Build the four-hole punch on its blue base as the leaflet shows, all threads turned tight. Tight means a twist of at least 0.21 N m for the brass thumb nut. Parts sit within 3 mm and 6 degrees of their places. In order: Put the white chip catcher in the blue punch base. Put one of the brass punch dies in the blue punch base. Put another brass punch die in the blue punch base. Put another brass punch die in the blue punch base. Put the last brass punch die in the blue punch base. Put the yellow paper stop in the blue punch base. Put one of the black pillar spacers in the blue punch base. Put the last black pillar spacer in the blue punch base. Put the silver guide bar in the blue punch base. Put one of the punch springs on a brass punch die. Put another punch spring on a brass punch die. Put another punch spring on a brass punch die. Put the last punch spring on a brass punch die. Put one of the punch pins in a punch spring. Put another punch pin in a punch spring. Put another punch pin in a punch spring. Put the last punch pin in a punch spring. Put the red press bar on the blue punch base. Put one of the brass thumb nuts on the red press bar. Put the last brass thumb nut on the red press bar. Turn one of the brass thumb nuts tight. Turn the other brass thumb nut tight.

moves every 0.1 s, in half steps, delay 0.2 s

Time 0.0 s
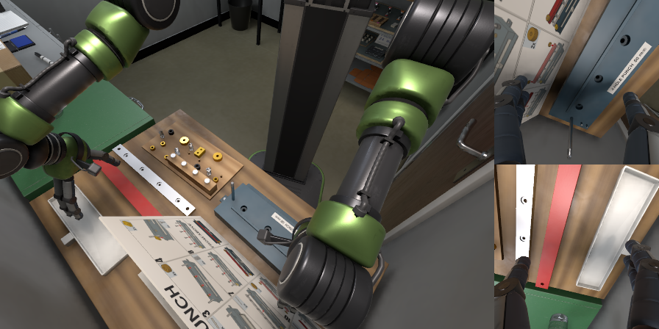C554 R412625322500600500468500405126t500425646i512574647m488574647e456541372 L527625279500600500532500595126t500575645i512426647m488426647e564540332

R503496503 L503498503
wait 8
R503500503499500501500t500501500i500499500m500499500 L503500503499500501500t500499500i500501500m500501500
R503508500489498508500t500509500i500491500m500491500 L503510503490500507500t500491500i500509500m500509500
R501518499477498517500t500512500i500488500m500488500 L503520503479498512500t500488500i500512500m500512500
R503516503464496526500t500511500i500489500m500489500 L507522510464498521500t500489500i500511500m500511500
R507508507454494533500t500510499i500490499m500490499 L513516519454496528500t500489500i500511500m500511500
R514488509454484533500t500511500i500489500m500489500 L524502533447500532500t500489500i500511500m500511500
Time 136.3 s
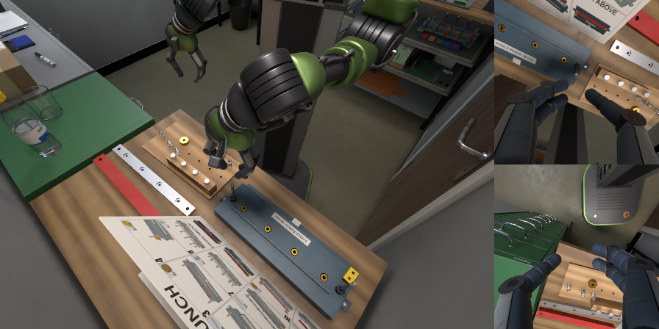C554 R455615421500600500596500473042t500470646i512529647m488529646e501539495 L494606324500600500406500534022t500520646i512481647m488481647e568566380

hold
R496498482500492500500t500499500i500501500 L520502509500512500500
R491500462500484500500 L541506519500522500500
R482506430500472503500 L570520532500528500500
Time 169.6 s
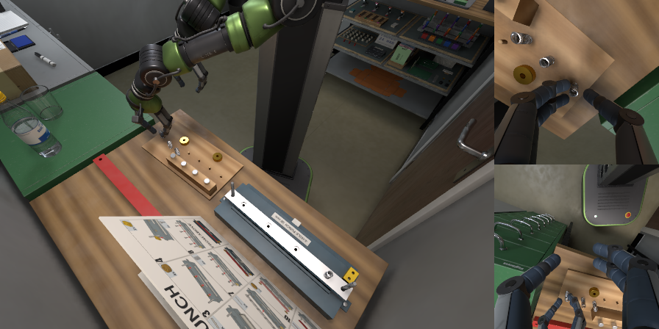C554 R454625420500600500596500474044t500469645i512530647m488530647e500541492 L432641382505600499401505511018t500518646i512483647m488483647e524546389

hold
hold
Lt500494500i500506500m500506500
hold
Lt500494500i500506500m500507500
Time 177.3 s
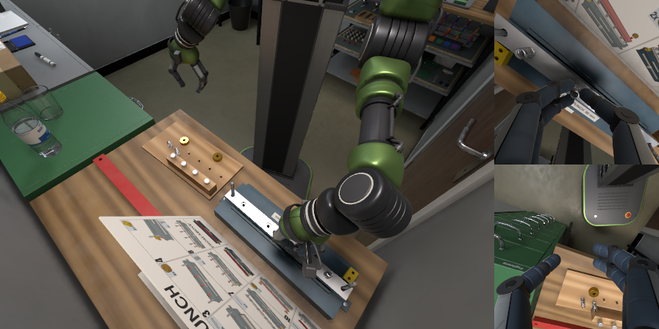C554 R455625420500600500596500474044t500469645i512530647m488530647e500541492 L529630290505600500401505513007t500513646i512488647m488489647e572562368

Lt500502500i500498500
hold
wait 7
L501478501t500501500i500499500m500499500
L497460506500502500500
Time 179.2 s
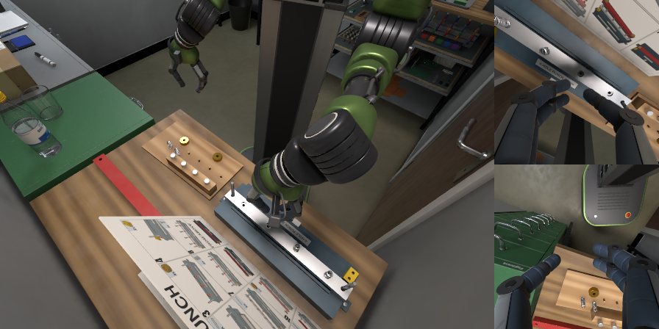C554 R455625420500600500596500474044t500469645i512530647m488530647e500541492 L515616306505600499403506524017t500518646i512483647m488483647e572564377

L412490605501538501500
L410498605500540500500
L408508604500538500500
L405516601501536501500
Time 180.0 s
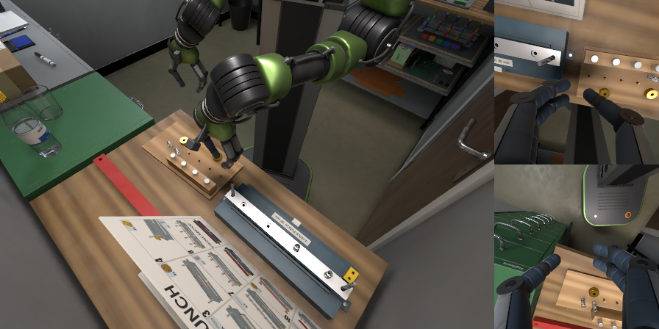C554 R455625420500600500596500474044t500469645i512530647m488530647e500541492 L485616339505600497420506560017t500518646i512483647m488483647e566564383

L397538584500512503500
L396538582500508503500
L394540581
L396540579
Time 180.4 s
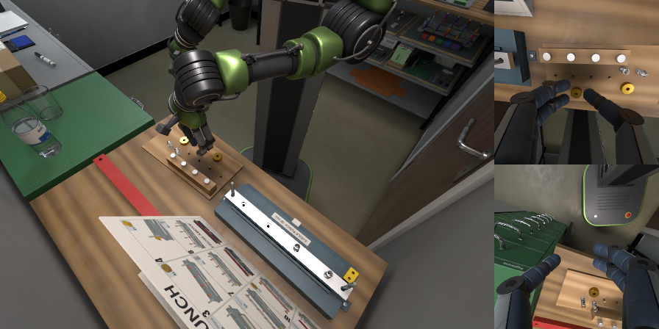C554 R455625420500600500596500474044t500469645i512530647m488530647e500541492 L470621351505600497426506568017t500518646i512483647m488483647e556562382

L396540577501496501500
L400540572500492503500
L419538557
L444536540500494503500
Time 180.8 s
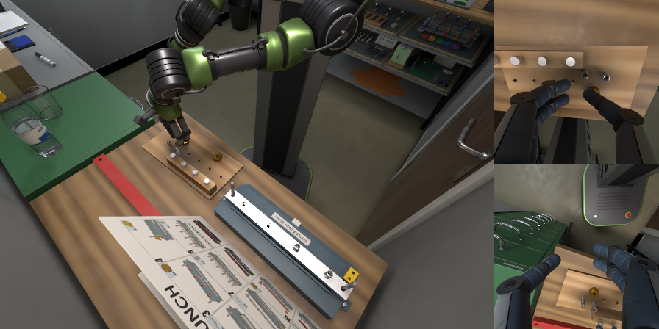C554 R455625420500600500596500474044t500469645i512530647m488530647e500541492 L452628364504600497428506569017t500518646i512483647m488483647e543557382

L470524524
hold
L497504503
hold
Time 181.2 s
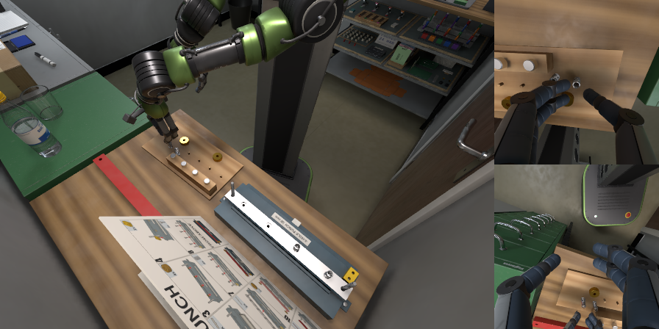C554 R454625420500600500596500474044t500469645i512530647m488530647e500541492 L441634372504600497425505566017t500518646i512483647m488483647e532551383

L503500500500500500500
hold
L501508501500502500500
L500522500500508500500
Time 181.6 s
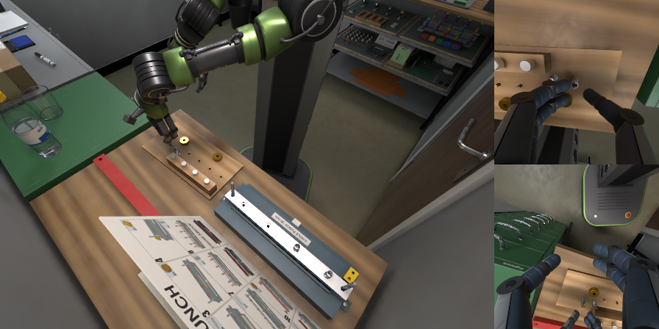C554 R455625420500600500596500474044t500469645i512530647m488530647e500541492 L441635372504600497425505566017t500518646i512483647m488483647e531551383

L501532499500510500500
L501538499
L503534500
hold
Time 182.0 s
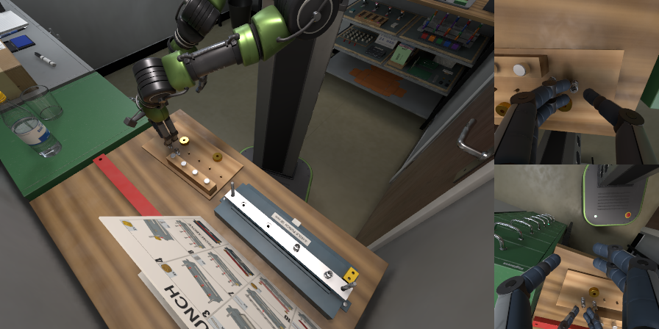C554 R455625420500600500596500474044t500469645i512530647m488530647e500541492 L440638372504600497427505568017t500518646i512483647m488483647e529549382

hold
hold
hold
hold
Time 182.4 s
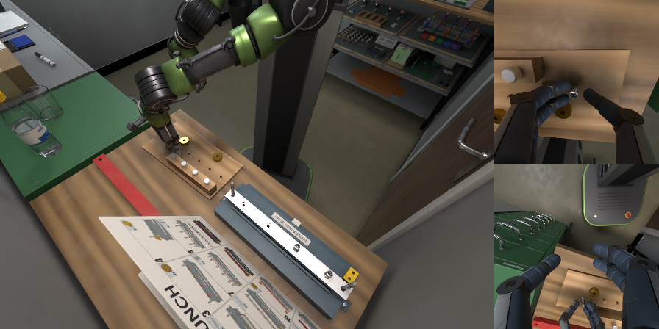C554 R455625420500600500596500474044t500469645i512530647m488530647e500541492 L440642372504600497428505569017t500518646i512483647m488483647e526547381

hold
Lt500495500i500505500m500504500
Li500506500m500505500
Lt500495500m500505500
Lt500494500i500506500m500505500
Lt500495500i500506500m500505500
Lt500494500i500506500m500505500
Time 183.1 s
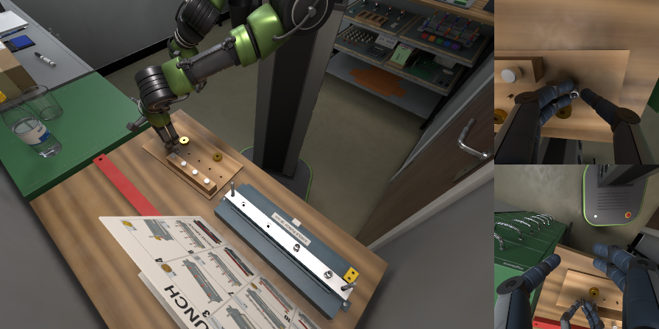C554 R455625420500600500596500474044t500469645i512530647m488530647e500541492 L440642372504600497428505569009t500513646i512488647m488487647e526547381

Lt500498499i500502499m500501499
L503500500t500497498i500502498m500502498
L503498500
L503490500m500502499
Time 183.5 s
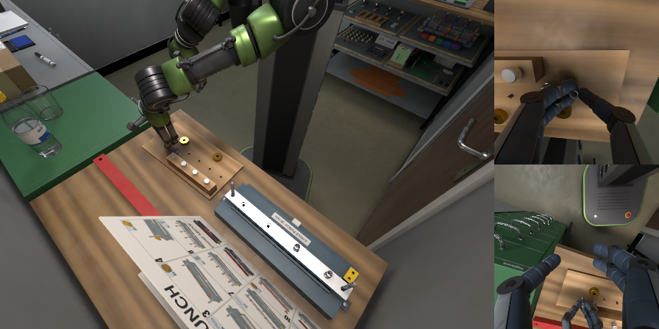C554 R455625420500600500596500474044t500469645i512530647m488530647e500541492 L440642372504600497428505569002t500510646i512491648m488490647e526547381

L503478500
L509464494
L521452485500498500500
L548442467500494500500
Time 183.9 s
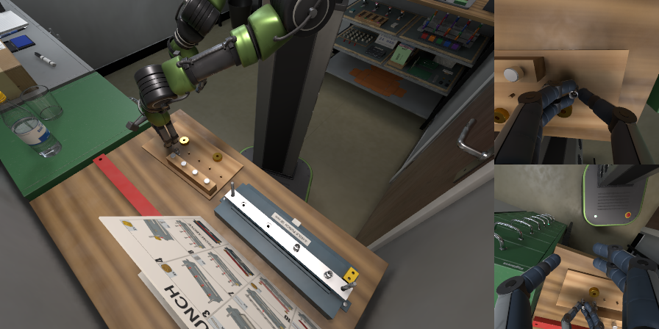C554 R455625420500600500596500474044t500469645i512530647m488530647e500541492 L440641372504600497428505569002t500510645i512491647m488490646e527548382

L573434449500490500500
L591436436500488500500
L603440428500486500500
L610446426499486499500
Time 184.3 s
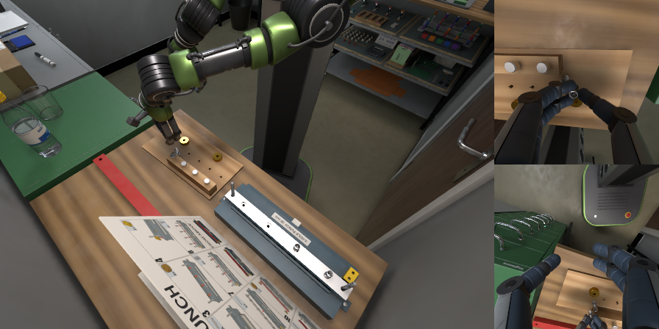C554 R454625420500600500596500474044t500469645i512530647m488530647e500541492 L444634369503600497427505568002t500510645i512491647m488490646e538555382

L611450425499486499500
L611454425499488499500
L614458425501488499500
L614462425501488499500
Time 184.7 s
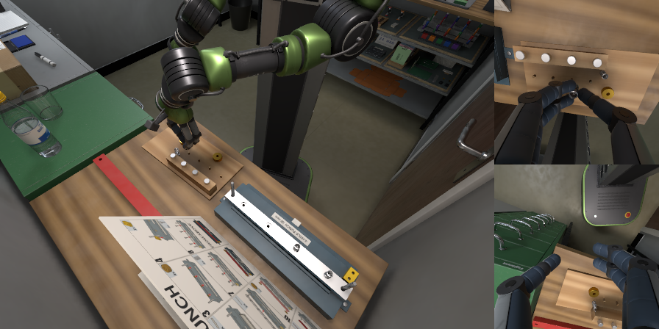C554 R455625420500600500596500474044t500469645i512530647m488530647e500541492 L463623356503600497421505561002t500510645i512491647m488490646e553561383

L614464425500490497500
L615468424
L613474421499496499500
L607490415499502499500
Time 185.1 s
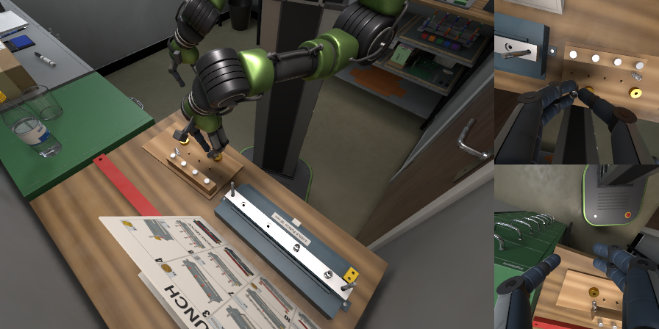C554 R455625420500600500596500474044t500469645i512530647m488530647e500541492 L481616344504600498417504556002t500510645i512491647m488490646e565564384

L599508406499506499500
L585526398500510500500
L575538391500512500500
L566546388499512499500
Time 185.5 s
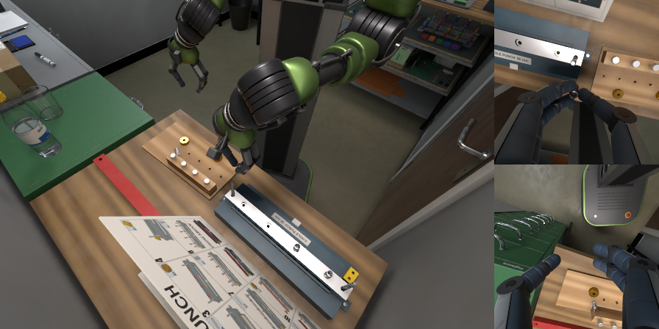C554 R455625420500600500596500474044t500469645i512530647m488530647e500541492 L499614330504600497417505556002t500510645i512491647m488490646e570565383

L562550392
L549546413499506499500
L536540437
L522526465
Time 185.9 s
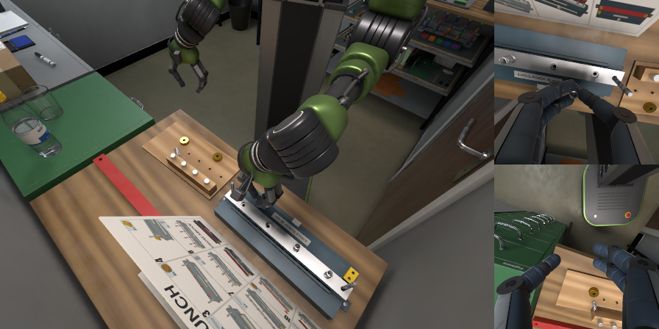C554 R455625420500600500596500474044t500469645i512530647m488530647e500541492 L510621312504600497421505561002t500510645i512491647m488490646e569564375

hold
hold
hold
hold
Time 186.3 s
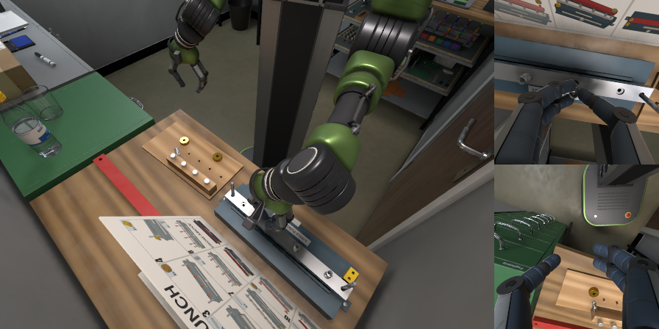C554 R455625420500600500596500474044t500469645i512530647m488530647e500541492 L514626304504600497422505562002t500510645i512491647m488490646e568562369

L500504503492500500500
L499510504486500500500
L500512506483500500500
L500510506483500500500
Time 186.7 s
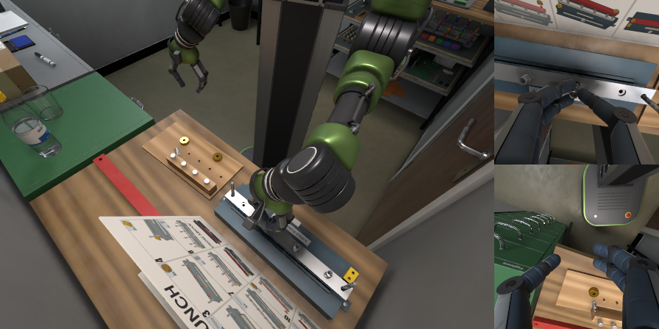C554 R455625420500600500596500474044t500469645i512530647m488530647e500541492 L515627303504600496422506562002t500510645i512491647m488490646e568562370

L501508504
L501506504
hold
L501502504
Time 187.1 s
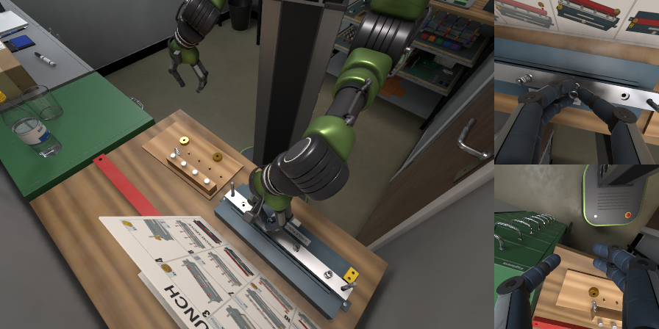C554 R455625420500600500596500474044t500469645i512530647m488530647e500541492 L514629304504599487422512561002t500510645i512491647m488490646e569563374

L500502506
hold
L500502503506500500500
L501502499511500500500
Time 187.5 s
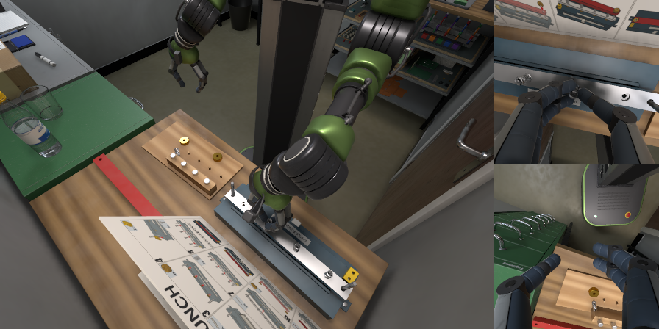C554 R455625420500600500596500474044t500469645i512530647m488530647e500541492 L514629304504599486422512561002t500510645i512491647m488490646e570564375

L500502494516500502500
L501500493517500500500
hold
hold
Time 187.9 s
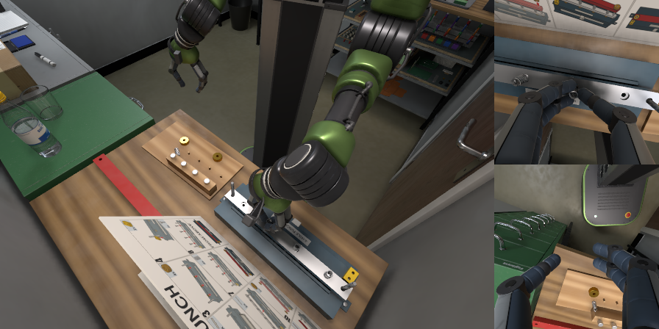C554 R455625420500600500596500474044t500469645i512530647m488530647e500541492 L514630304504599491422509562002t500510645i512491647m488490646e569563373

L500498500503500500500
L501498501
hold
hold
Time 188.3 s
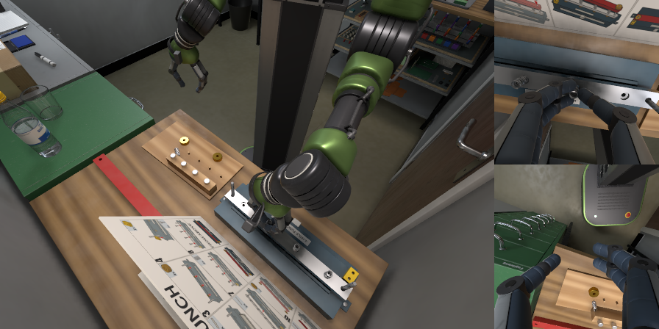C554 R455625420500600500596500474044t500469645i512530647m488530647e500541492 L514630303504600496422506562002t500510645i512491647m488490646e568562369

Lt500499500i500501500m500501500
Lt500501500i500501500m500501500
Lt500502500i500498500m500498500
Lt500503500i500497500m500497500
Lt500504500i500495500m500495500
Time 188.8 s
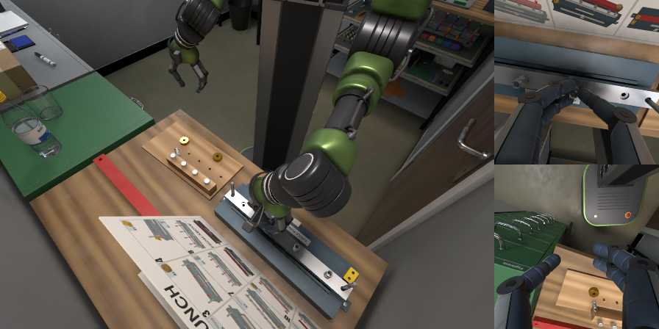C554 R455625420500600500596500474044t500469645i512530647m488530647e500541492 L514630303504600497422506562003t500510646i512490647m488489647e567562369

Lt500505500i500495500m500495500
Lm500497500
hold
hold
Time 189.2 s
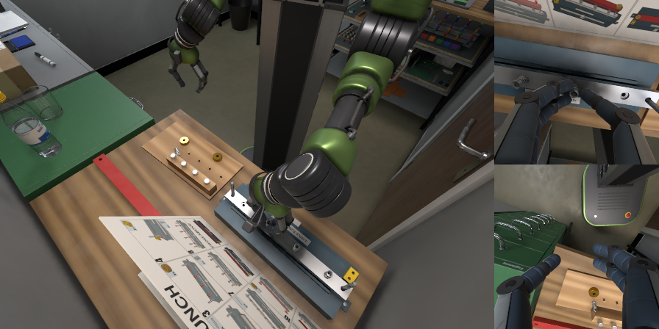C554 R455625420500600500596500474044t500469645i512530647m488530647e500541492 L514630303504600497422506562010t500514646i512487647m488486647e567562369

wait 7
L500478503t500501500i500499500m500499500
L496458504500498500500
L469438517500490500500
L439432532500480500500
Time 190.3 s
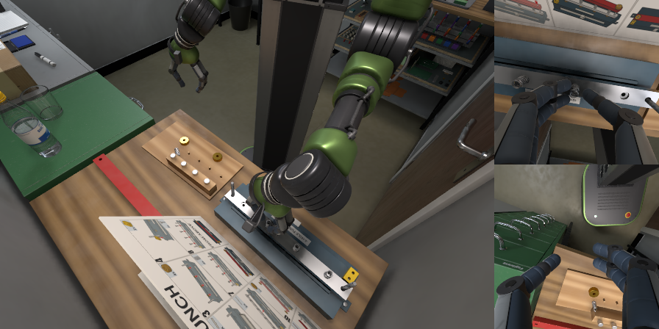C554 R455625420500600500596500474044t500469645i512530647m488530647e500541492 L514629304504600497422506562016t500517646i512484647m488484647e567562369

L413432551500472500500
L399440565500466500500
L393456579501464501500
L394474589500462503500
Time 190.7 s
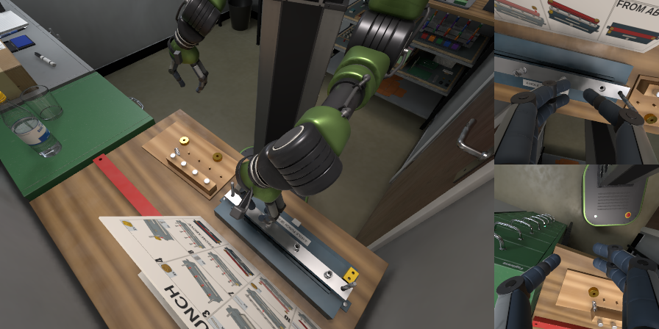C554 R455625420500600500596500474044t500469645i512530647m488530647e500541492 L507619307505600497417506555017t500518646i512483647m488483647e566562372

L398496599500464503500
L404514605500464503500
L408528606501466501500
L411536606501468501500
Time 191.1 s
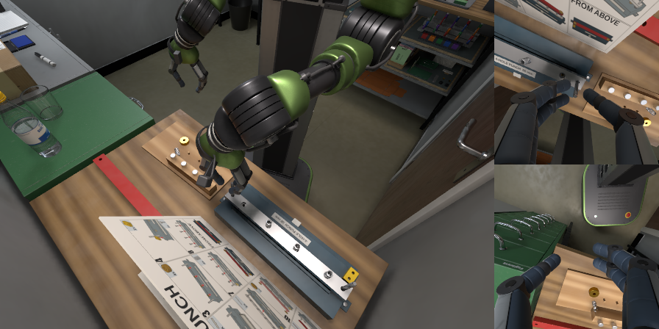C554 R455625420500600500596500474044t500469645i512530647m488530647e500541492 L489614321505600498407506537017t500518646i512483647m488483647e563563377

L410542605501470501500
L410546602500470503500
L408548601499472501500
L407546599499472501500
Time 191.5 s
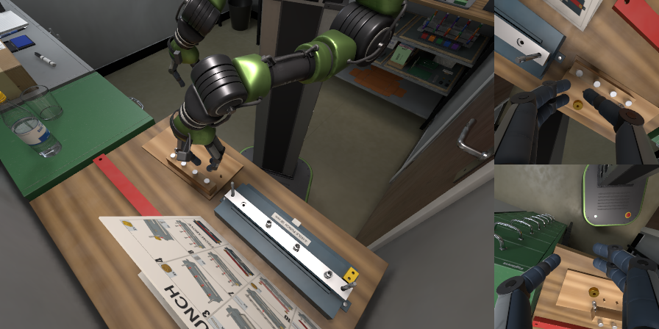C554 R455625420500600500596500474044t500469645i512530647m488530647e500541492 L474619338506600499402506519017t500518646i512483647m488483647e561563382

L405546598500474503500
L408544592500474503500
L426544575500480503500
L446540553500484503500
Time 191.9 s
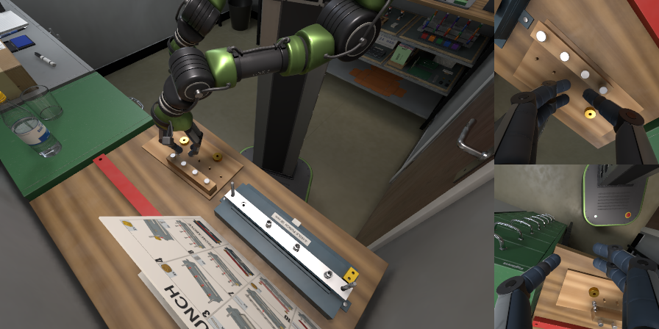C554 R455625420500600500596500474044t500469645i512530647m488530647e500541492 L459627354506600500400506503017t500518646i512483647m488483647e553562384

L470526529
hold
L499504504
L501500501500500500500
